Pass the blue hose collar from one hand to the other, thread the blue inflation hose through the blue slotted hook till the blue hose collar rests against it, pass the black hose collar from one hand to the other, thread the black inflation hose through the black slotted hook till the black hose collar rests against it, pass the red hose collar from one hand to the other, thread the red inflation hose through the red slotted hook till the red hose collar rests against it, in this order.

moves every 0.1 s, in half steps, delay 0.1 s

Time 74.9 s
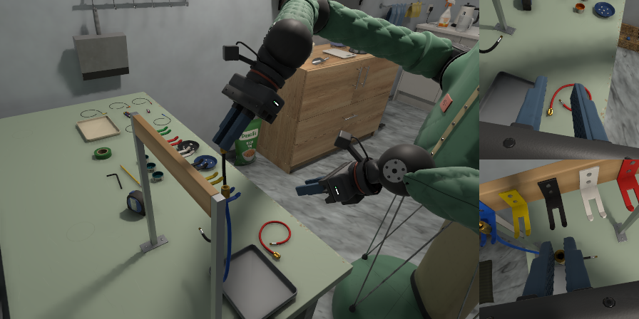C535 R494579369447576462442501581013e560539512 L540610379440562551569507572028e656563258

R503496503500500500500 L503498503
L503496503500500500500
hold
L502498501
R504496502 L502498501
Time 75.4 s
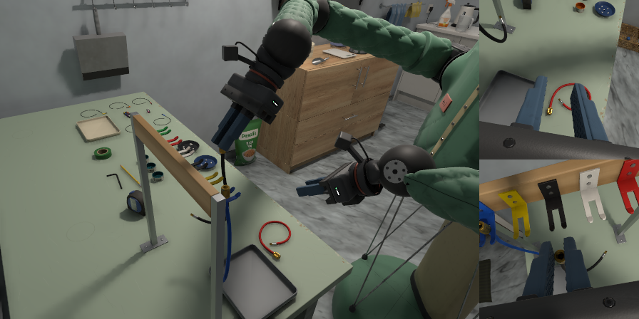C535 R494579369447576462441500581013e560539512 L540610379440562551569507572028e657563258

hold
hold
hold
hold
hold
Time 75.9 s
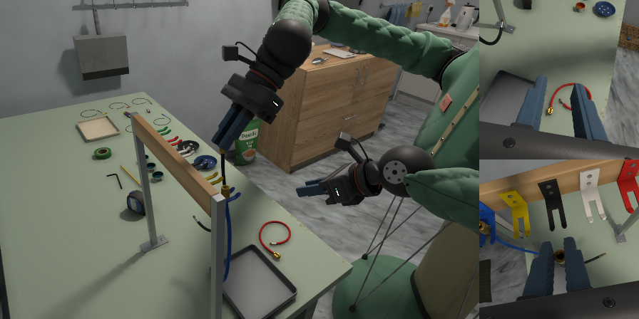C535 R494579369447576462442500581013e560539512 L540610379440562551569507572028e657563258

hold
hold
hold
hold
hold
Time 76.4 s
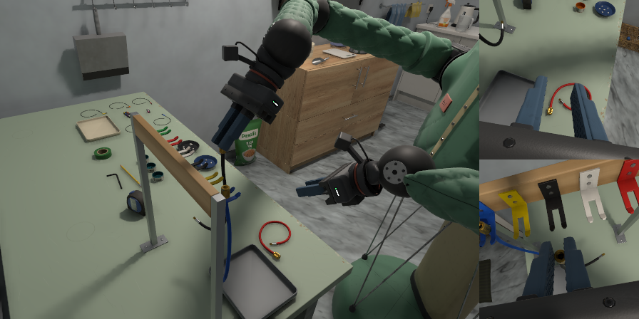C535 R494579369447576462442500581013e560539512 L540610379440562551569507572028e657563258

hold
hold
hold
hold
hold
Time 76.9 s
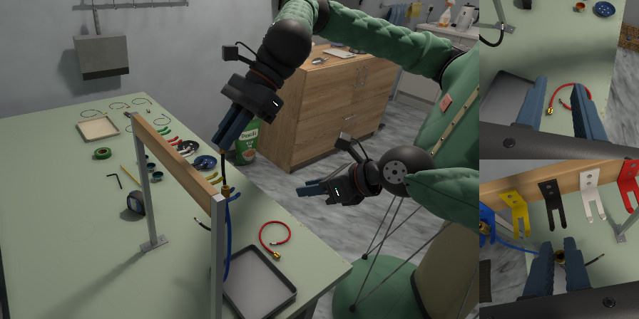C535 R494579369447576462442500581013e560539512 L540610379440562551569507572028e657563258

hold
R494496498
R486494492
R482494486
R477496482501500503500
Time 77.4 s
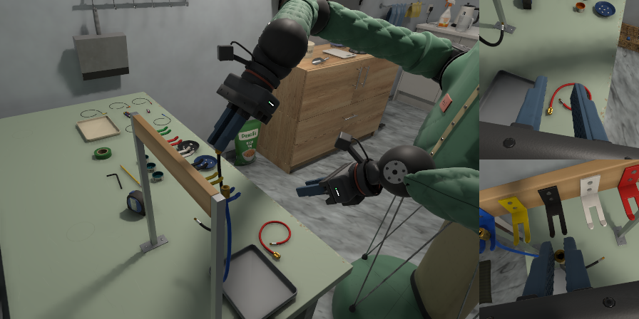C535 R491578368447576462441500581013e560540510 L540610379440562551569507572028e657563258

R475496481
R475496483
R477498484
R477500484
R484506487 L503496503
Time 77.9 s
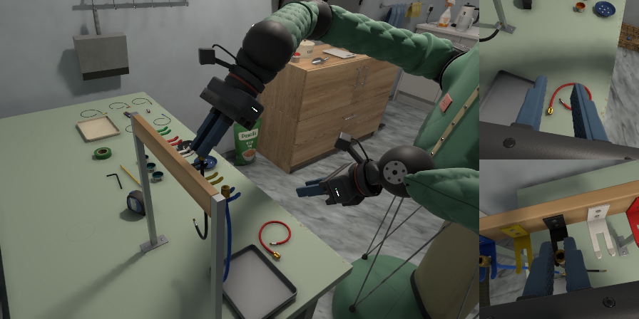C535 R483579362447576462441499581013e560541502 L540610379440562551569507572028e657563258

R492508492
R498506499
R501504503
hold
hold
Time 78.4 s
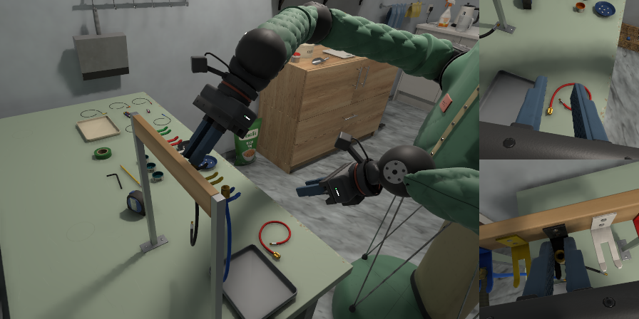C535 R481581360447576462442499581013e560544499 L540610379440562551569507572028e657563258

hold
R504496502
hold
hold
hold
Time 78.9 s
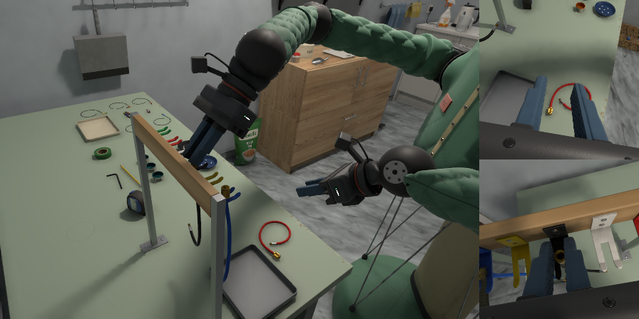C535 R481581360447576462442499581013e560544499 L540610379440562551569507572028e657563258

hold
hold
hold
hold
hold
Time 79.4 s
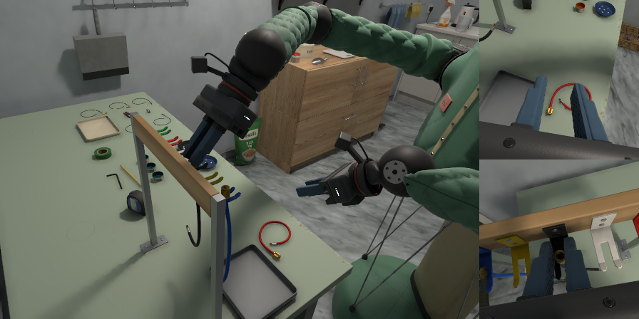C535 R481581360447576462442499581013e560544499 L540610379440562551569507572028e657563258

hold
hold
hold
hold
hold
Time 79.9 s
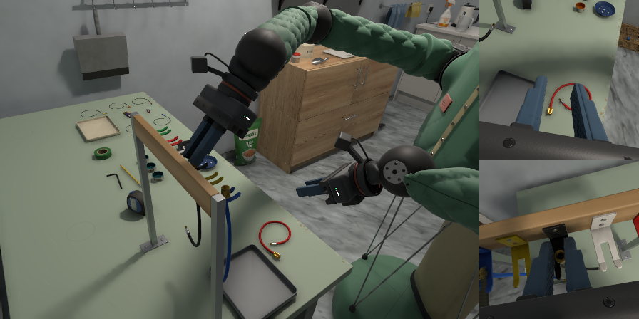C535 R481581360447576462442499581013e560544499 L540610379440562551569507572028e657563258

hold
hold
hold
hold
hold
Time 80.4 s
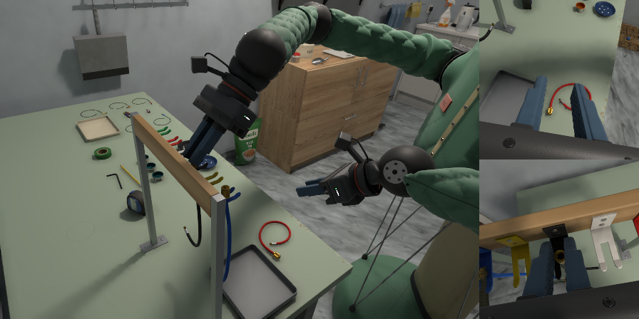C535 R481581360447576462442499581013e560544499 L540610379440562551569507572028e657563258

R504496502500500500515
hold
hold
hold
R503494503 L504498502500500500494
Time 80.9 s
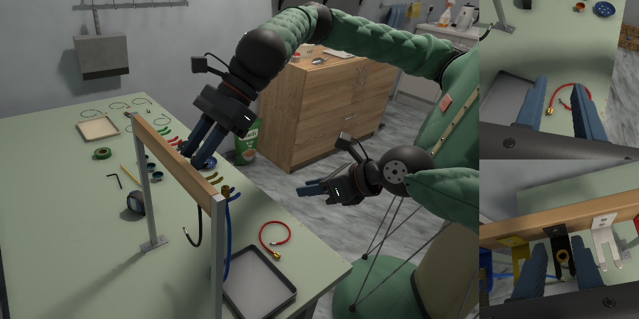C535 R481581360447576462442499581028e560544499 L540610379440562551569507572028e657563258

R511486509 L507510499
R523474516 L511528494500498500500
R546458535499496502500 L520558489499498497500
R567450552500490504500e504472562 L526584485500498496500
R574456566501474509500e504482588 L526602485500496494500
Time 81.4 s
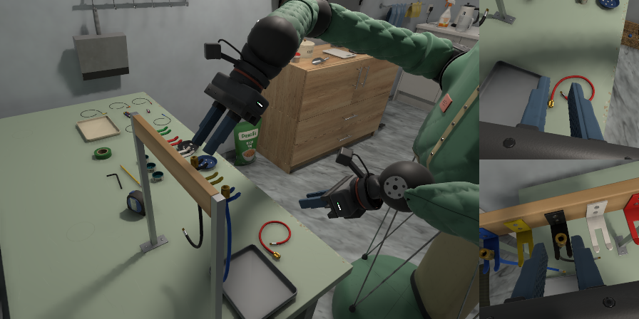C535 R488575365447575461440499580028e560540505 L543620377441563551568506573022e658561258

R572472567501460513497 L523608488500496494500
R566490569501452518500 L511614494500496494500
R564498570499450517500 L499614502500496494500
R561504576499450519500 L488602512500496494500
R559508577497450518500 L482578523500496496500
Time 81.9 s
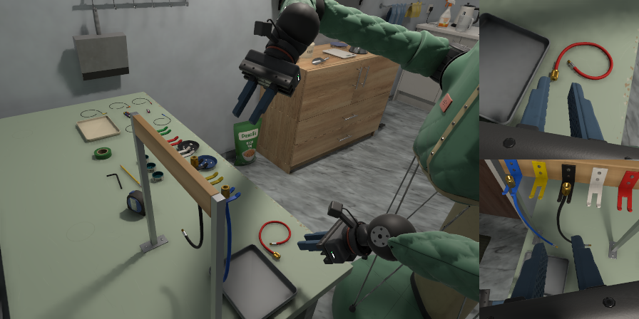C535 R506571384455567442415487551028e562540536 L545651375443565549566501575022e654567258

R561512582496448520500 L482554523
R557514581494450519500 L487526516
R552514576495456517500e522572587 L494510508
R544512566495464513500e522566572
R533508551496474509500e517552548
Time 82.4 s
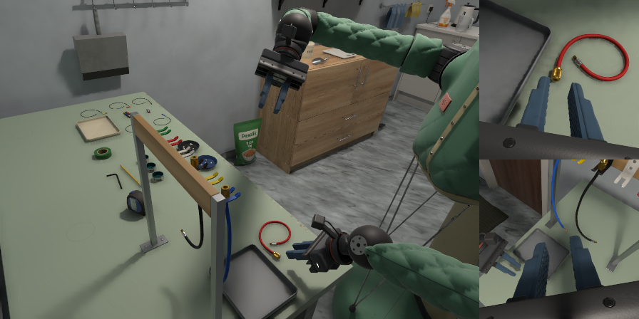C535 R521574405473558423405472512025e568556566 L541662379443566548565500576022e644578260

R519508532498484506500
R511504515
hold
L501496503
hold
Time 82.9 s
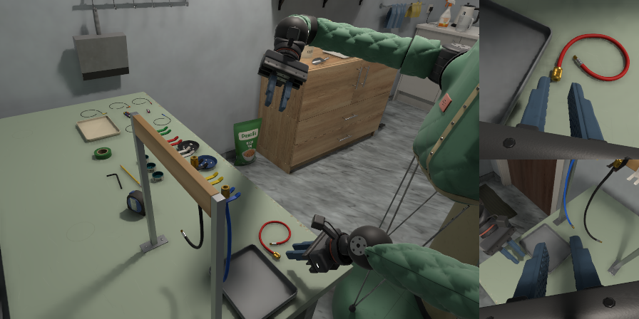C535 R524576411479556420405469503025e572563575 L541662379443566548565500576022e644578260

R503496503
L497504507498502499500
L490512513
L481520518500502500500
L479526519500504500500
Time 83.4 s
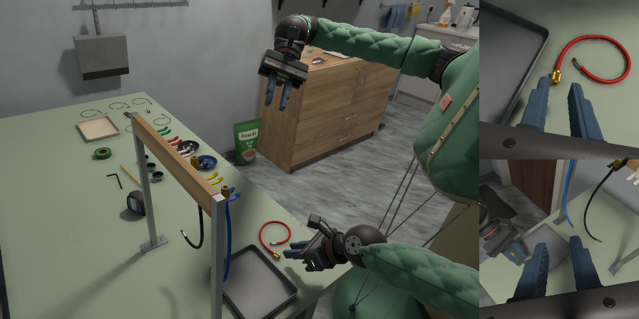C535 R524576411479556420405469503025e572563575 L539664381444567549566500575022e642581260

L480526522500506500500
L478524521
L483520521498502499500
L486518518
L491512511500500500500
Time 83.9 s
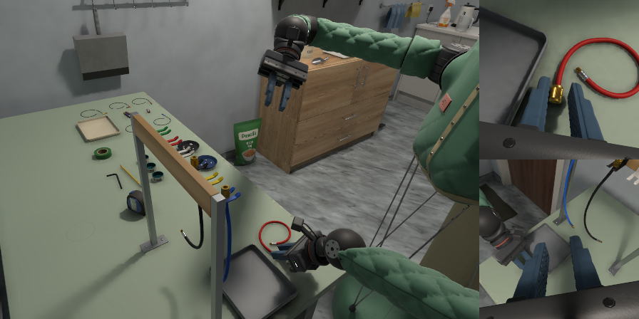C535 R524576411479556420405469503025e572563575 L533671386446568550568500573022e634590263

L497504507
L500500504
hold
hold
L502498501500500500478
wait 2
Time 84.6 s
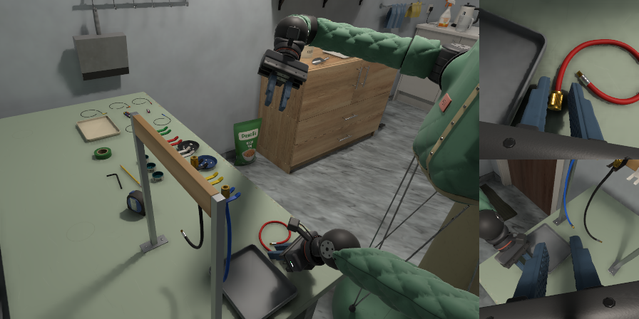C535 R524576411479556420405469503025e572563575 L531673387446567551568500573022e632593264

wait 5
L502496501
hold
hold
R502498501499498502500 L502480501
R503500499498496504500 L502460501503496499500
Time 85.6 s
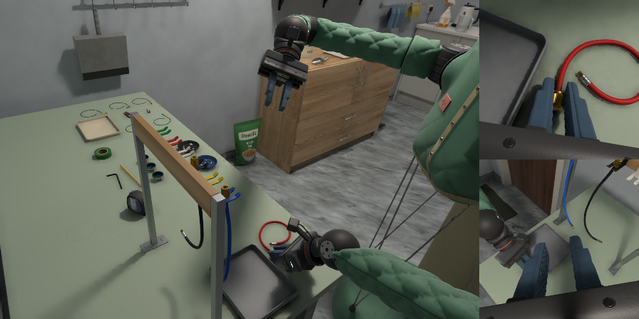C535 R524576411479556420405469503025e572563575 L531672387446567551568500573013e632593264

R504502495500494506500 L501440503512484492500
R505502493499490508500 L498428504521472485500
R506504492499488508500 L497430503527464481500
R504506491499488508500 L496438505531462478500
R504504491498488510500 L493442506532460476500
